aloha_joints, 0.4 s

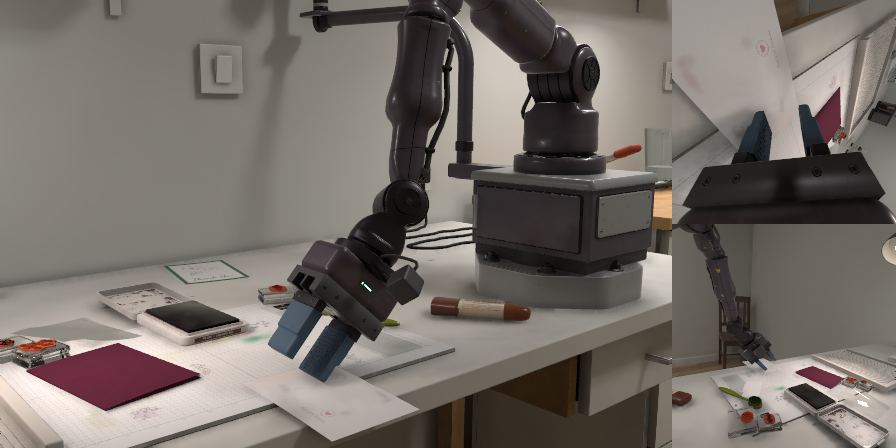R joints -5 61 8 99 36 -25 62, 520 75 774, 67 -5 -74, 74 -6 67, 36. Camera 915 628 1012, -61 -77 -16, -78 62 -1
[-0.093, 1.061, 0.145, 1.719, 0.629, -0.445, 1.087, 0.39]

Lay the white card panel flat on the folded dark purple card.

[-0.154, 1.020, 0.164, 1.806, 0.681, -0.634, 1.142, 0.39]
